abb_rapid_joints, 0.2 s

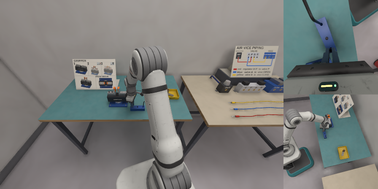R joints -4 30 107 0 43 -55, 570 36 57, 0 0 -100, -85 52 0, 9. Torso joints 490. Base. Head -17 41. Camera 5 126 669, 72 -21 -66, -29 -96 0
MoveAbsJ [-4.0,30.0,107.4,0.1,42.5,-54.7], vmax, fine, tool0;
g_MoveTo 8.5;
Set_torso [489.8];
Set_base [0.0,0.0,0.0];
Set_head [-16.6,41.4];

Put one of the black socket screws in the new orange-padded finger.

MoveAbsJ [-4.6,27.9,102.9,0.1,49.2,-55.6], vmax, fine, tool0;
g_MoveTo 0.0;
Set_base [-0.2,0.0,0.0];
Set_head [-16.6,41.3];
